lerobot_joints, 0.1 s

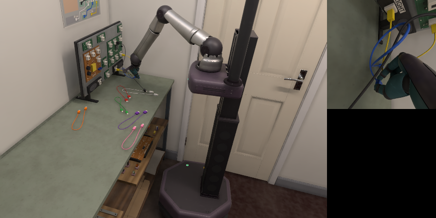R joints 34 72 11 78 -102 39 89, 542 -362 896, -33 -34 -88, 75 -66 -2, 1, tips 15 35 125, 16 57 126, 6 44 66, -10 42 58, -21 41 53. Torso joints 865. Base. Camera 144 1252 1667, 9 -84 -53, -99 -15 7
{"j1.pos": 34.1, "j2.pos": 72.1, "j3.pos": 11.3, "j4.pos": 78.4, "j5.pos": -102.1, "j6.pos": 38.6, "j7.pos": 89.4, "grip.pos": 1, "thumb_x.pos": 14.6, "thumb_y.pos": 34.9, "thumb_z.pos": 125.2, "index_x.pos": 16.0, "index_y.pos": 57.4, "index_z.pos": 126.4, "middle_x.pos": 6.3, "middle_y.pos": 44.3, "middle_z.pos": 65.5, "ring_x.pos": -10.1, "ring_y.pos": 41.5, "ring_z.pos": 58.5, "little_x.pos": -21.3, "little_y.pos": 40.8, "little_z.pos": 52.7, "t1.pos": 864.8, "forward.pos": 0.0, "left.pos": 0.0, "turn_left.pos": 0.0}

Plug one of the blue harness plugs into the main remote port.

{"j1.pos": 34.9, "j2.pos": 64.3, "j3.pos": 9.7, "j4.pos": 91.7, "j5.pos": -109.3, "j6.pos": 38.6, "j7.pos": 98.6, "grip.pos": 0, "thumb_x.pos": 16.6, "thumb_y.pos": 50.6, "thumb_z.pos": 120.3, "index_x.pos": 18.6, "index_y.pos": 41.9, "index_z.pos": 120.5, "middle_x.pos": 6.3, "middle_y.pos": 44.8, "middle_z.pos": 64.3, "ring_x.pos": -10.0, "ring_y.pos": 42.4, "ring_z.pos": 56.6, "little_x.pos": -21.0, "little_y.pos": 41.2, "little_z.pos": 52.3, "t1.pos": 864.9, "forward.pos": 0.0, "left.pos": 0.0, "turn_left.pos": 0.0}
